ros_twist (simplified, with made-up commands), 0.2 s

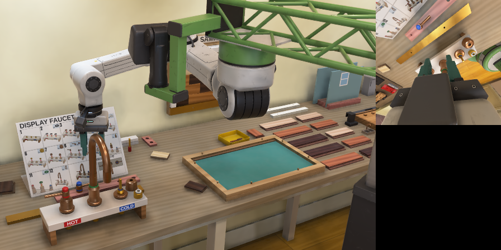R 739 176 995, -1 0 -100, -70 -71 0, 39. Base. Camera -320 948 1670, 60 -68 -41, -74 -67 3

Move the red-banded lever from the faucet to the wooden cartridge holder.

twist: {linear: {x: 0.064, y: 0.214, z: 0.001}, angular: {x: 0.01, y: 0.00, z: -0.67}}
gripper: {position: 0.039}
cmd_vel: {linear: {x: 0.000, y: 0.000}, angular: {z: 0.00}}
